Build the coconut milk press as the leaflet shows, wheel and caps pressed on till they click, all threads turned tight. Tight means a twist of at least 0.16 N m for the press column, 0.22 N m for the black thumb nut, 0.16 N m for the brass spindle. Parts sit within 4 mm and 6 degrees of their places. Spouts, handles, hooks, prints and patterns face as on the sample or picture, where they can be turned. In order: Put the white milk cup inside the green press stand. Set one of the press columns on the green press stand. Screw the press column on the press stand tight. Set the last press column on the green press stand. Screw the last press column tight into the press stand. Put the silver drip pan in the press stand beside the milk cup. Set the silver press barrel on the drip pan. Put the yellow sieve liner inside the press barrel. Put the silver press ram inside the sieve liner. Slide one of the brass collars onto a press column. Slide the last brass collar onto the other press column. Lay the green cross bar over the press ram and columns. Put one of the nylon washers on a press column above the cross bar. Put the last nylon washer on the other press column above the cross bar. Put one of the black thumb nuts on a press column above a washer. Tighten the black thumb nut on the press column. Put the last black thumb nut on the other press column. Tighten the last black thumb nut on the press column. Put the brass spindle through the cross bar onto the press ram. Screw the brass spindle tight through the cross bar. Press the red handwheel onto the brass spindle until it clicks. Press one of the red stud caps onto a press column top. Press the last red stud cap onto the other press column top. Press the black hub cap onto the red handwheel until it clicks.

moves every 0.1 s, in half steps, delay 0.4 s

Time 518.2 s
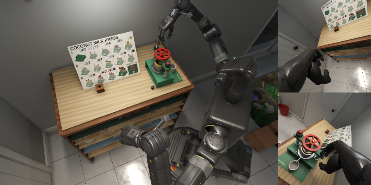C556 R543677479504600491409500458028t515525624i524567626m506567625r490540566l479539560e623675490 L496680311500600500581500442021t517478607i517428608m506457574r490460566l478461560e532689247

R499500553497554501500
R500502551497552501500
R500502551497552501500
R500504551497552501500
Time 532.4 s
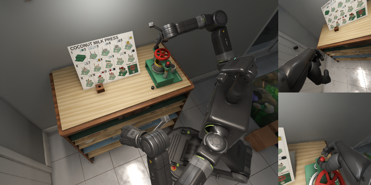C556 R530684472472596509529500596024t515527625i524566626m507566625r490541562l478540557e610642472 L495680311500600500581500442021t517478607i517428608m506457574r490460566l478461560e532689247

R502496504497500489500r500499501l500499501
R502494504497500489500e489488484
R501496505496500488500
R500496504497500486500
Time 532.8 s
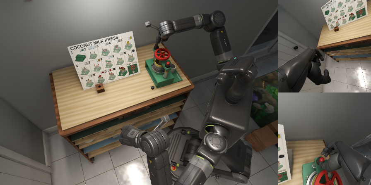C556 R530683472483598505529501596024t515527625i524566626m507566625r490541565l479540559e606641469 L495680311500600500581500442021t517478607i517428608m506457574r490460566l478461560e532689247

R500498504497500486500e485496486
R501498505497500489500
R503496507498500492500
hold
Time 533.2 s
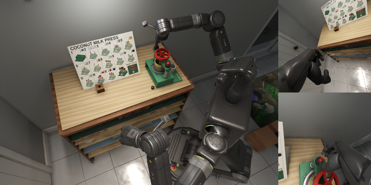C556 R531682473492600502529500596024t515527625i524566626m507566625r490540566l478539559e603640466 L495680311500600500581500442021t517478607i517428608m506457574r490460566l478461560e532689247

hold
hold
Rt500506500i500494500m500495500
hold
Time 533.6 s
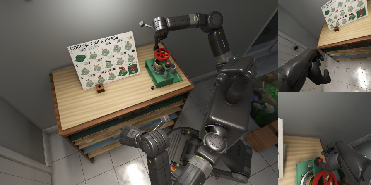C556 R531682474499600500530500596024t515527625i524566626m507566625r490540566l478539559e601639465 L495680311500600500581500442021t517478607i517428608m506457574r490460566l478461560e532689247

Rt500506500i500493500m500495500
Rt500506500i500493500m500495500
Rt500505500i500493500m500495500
Rt500506500i500493500m500495500
R502500501t500506499i499494499m500495500
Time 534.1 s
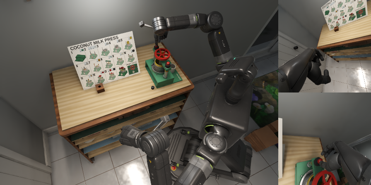C556 R531682474500600500529500596016t515531625i524562626m507563625r490540566l478539559e601639465 L495680311500600500581500442021t517478607i517428608m506457574r490460566l478461560e532689247

R502504501t500506500m500495500
R502510501t500502499m500499499
R504514500t500506498i499497499m499498499r500500499
R503520502t501510496i499494498m499496498r500500497l501501498
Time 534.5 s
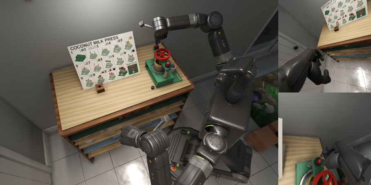C556 R531682474500600500529500596001t515538625i524553626m507556625r490540566l478539559e601639465 L495680311500600500581500442021t517478607i517428608m506457574r490460566l478461560e532689247

R504524505t501514495i498492497m499494497
R503528507r500500497l501501497
R504532509m500496498r500500497l501500498
R504534509i498493497l500500498
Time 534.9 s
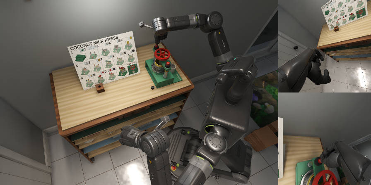C556 R530683473499600500529500596000t516542624i524551626m506553625r490540565l478539559e601640465 L495680311500600500581500442021t517478607i517428608m506457574r490460566l478461560e532689247

R504536509r500500497l500500498
R503538511t500510495i498493497l500500498
R504540512r500501497l500501498
Rr500501497l500501498
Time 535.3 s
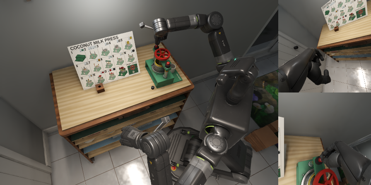C556 R530683472498600501529500596000t516545623i524551626m506551624r490540562l479540556e601640465 L496680310500600500581500442021t517478607i517428608m506457574r490460566l478461560e532689248

Rl500501498
Rr500501498l500501498
Rt499510497
R502540513r500501499
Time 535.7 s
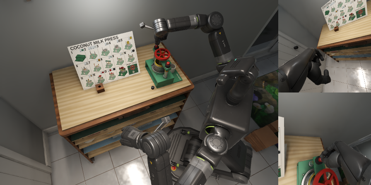C556 R530683472497600501529500596000t517545622i525552626m506551624r490541559l479540554e601640466 L496680310500600500581500442021t517478607i517428608m506457574r490460566l478461560e531689248

Rt500511497i497492497r500502499
hold
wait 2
Lt501502504i500497506m500500505
Lt501510513i501486515m499496522
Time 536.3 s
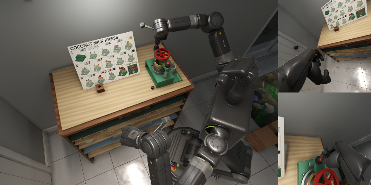C556 R530683472497600501529500596000t516546623i524552626m506551624r490543556l478542551e601640466 L496680310500600500581500442021t517478607i517428608m506457574r490460566l478461560e531689248

Lt502523516i503474516m498475542
Lt498530512i505472510m500451544
Lt499523505i505484503m501442529
Lt498512500i504494500m502462509
Rt500510496i498492497 Lt499505499i503497499m501480500
Rt500509496
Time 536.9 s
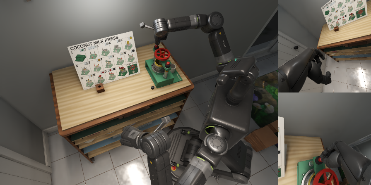C556 R530683472497600501529500596000t516546623i524552626m506551624r490543556l478542551e601640466 L496680310500600500581500442040t518488619i517413622m505453597r490460566l478461560e531689248

R504538512m500497498 L498498508t499497501i501501500m500503500
R503528514t499504497i499496498m500500499r499499502l500499501 L501502517t499490501i500506500m500511500
R502512513t498495500i500503500m500505501r500498506l501497503 L503508530t499485501i500509499m500512500
R501486510t498490501i501508501m500508502r500499506l501498507 L510516550t500487500i500507499m500512500
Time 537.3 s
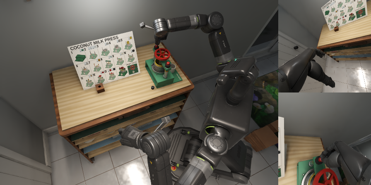C556 R530683472497600501529500596000t516546623i524552626m506551624r490543556l478542551e601640466 L496680310500600500581500442096t516511623i523397625m506397625r490460566l478461560e531689248

R502462508t498490502i501508501r500498508 L515524568500502500500t500489500i500508499m500512500
R512450503501496498500i500505500 L521532578500506500500t500489500i500511500m500512500
R524460498500488500500t500497501l500500502 L526538585500508500500t500486500i500512500m500512500e470496534
R537470501500474500500 L529538592500510500500t500488500i500512500m500512500e466494540
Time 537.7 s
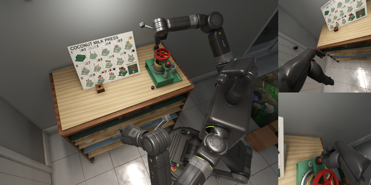C556 R531683473499600500530500596000t515542622i524553625m506553624r490542559l478540553e601640465 L497681315500600500581500442079t515500625i523407626m506406625r490460566l478461560e529690250

R546478509498460499500t501501500l500500501 L530538597500510500500t500490500i500512500m500511500
R547484512498450499500e575504534 L529540599500512500500t500498500i500505500m500505500
R543486510498446499500t501501500i499499500 L527538598502512501500t500498500i500505500m500503500
R543484507498446499500 L527538595502510501500t500501500i500501500
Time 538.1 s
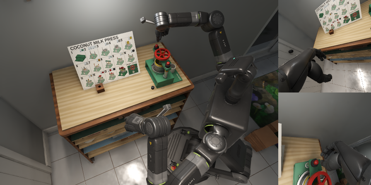C556 R533675474500600500523500597010t514534624i524559626m506558625r490540566l479539559e606637466 L501689332500600499579499438051t515486625i523419625m506420625r490460566l478461560e522690258

R543484507498446499500t500501500 L526538593500510500500t500495499i500503499m500503499r500499499l501499499
R544486505498448499500 L527538591500512500500t500498500i500501500m500501500r500499500l501500500
R544486505498448499500e565534527 L526538593500512500500t500497500i500501500m500501500
R544486505500446500500e563536524 L527540595502512501500t500494499i500503500m500502500r500500499l500500499
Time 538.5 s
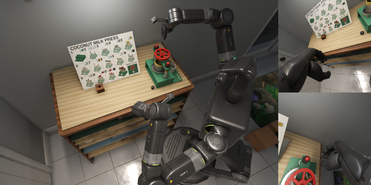C556 R542671476501600499491501600009t515534624i524559626m506558625r490540566l478539559e619638471 L506696351500600499574500432038t515480625i523427625m506428625r490460566l478461560e514692270

R542486504500446500500 L526538593502512501500t500499500i501500500m500499500r500500501l500499500
R542486504498446499500e543552526 L527538591500510500500t500501500l500499500
R542486504498444499500e537554524 L526538593501510498500i500499500r500500501l500500501
R544488505498444499500 L526538593503512499500
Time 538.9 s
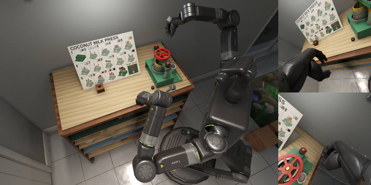C556 R551668477502600498453502588008t515535624i523558626m506558625r490540566l478539559e633645478 L512705371500600499568499426033t515478624i523429625m506430625r490459566l479461560e507695288

R544486505500448500500 L525538590502512501500
R549482504500454500500 L525540590502510501500e508512577
R555480502500460500500e523536509 L524540589502506501500
R547484503500476500500 L520536575502504501500
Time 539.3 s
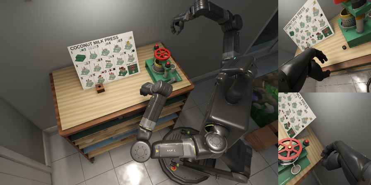C556 R561665479503600499418503557008t515535624i523558626m506558625r490540566l478539559e646658484 L518715395501600499560499420033t515477624i524429625m506429625r490459566l479461560e505700311

R533490503 L519534562
R517492499 L511528537
L506520517
L501510503
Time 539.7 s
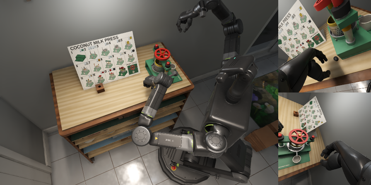C556 R570662480502600499405502531008t515535624i523558626m506558625r490540566l478539559e650664486 L523723412500600499555499417033t515477624i524429625m506429625r490460566l479461560e507702324

hold
hold
hold
R501498498
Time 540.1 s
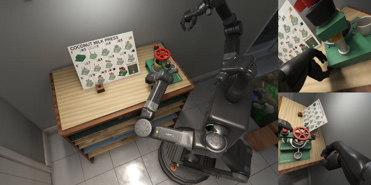C556 R575661481502600499404502527008t515535624i523558626m506558625r490540566l478539559e652666486 L526729422500600499555499416033t515477624i524429625m506429625r490460566l479461560e509705332

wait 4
R500498496
R500496493 L499498495
hold
hold
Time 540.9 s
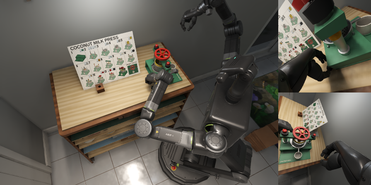C556 R575661481503600499404503527008t515535624i523558626m506558625r490540566l478539559e652666486 L526730422500600499555499416033t515477624i524429625m506429625r490460566l479461560e509705332

hold
R502498497 L502504497
L501510494
L501518494
L501524494
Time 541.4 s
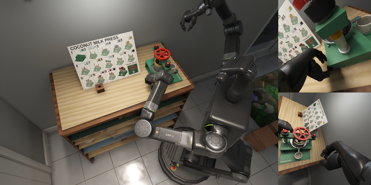C556 R574661480503600499404503527008t515535624i523558626m506558625r490540566l478539559e652665486 L525730422500600499555500416033t515477624i524429625m506429625r490460566l479461560e509705331

L503522495
L502514497
L501506498
hold
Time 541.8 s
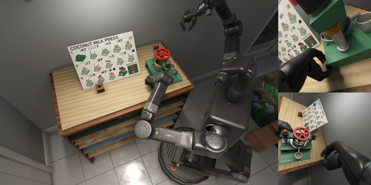C556 R575661480503600499404503527008t515535624i523558626m506558625r490540566l478539559e652665486 L525734421500600499555499416033t515477624i524429625m506429625r490460566l479461560e509708330

hold
hold
hold
L503498499t500495500i500504500m500504500
